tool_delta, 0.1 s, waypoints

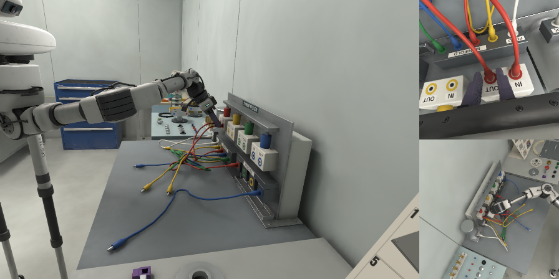R 48 262 1011, 56 82 11, -22 2 98, 25. Base. Camera 1240, 2 32 95, 100 -5 0

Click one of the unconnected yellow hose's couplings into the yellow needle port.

R506494471500500500500 B500500500
